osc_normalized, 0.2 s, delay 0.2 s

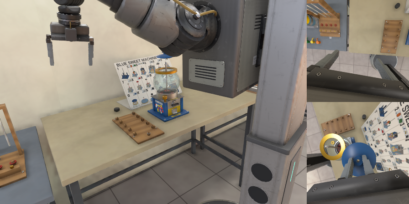R 543 -179 324, 8 33 -94, 97 -24 0, 27. L 425 401 381, 19 8 -98, -34 -93 -14, 110. Base. Camera -277 669 497, 69 -62 -37, -68 -73 -7

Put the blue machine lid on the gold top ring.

[-0.014, 0.048, 0.014, 0.005, -0.003, 0.011, 1.00, 0.000, 0.000, 0.000, 0.000, 0.000, 0.000, -1.00, 0.000, 0.000, 0.000]
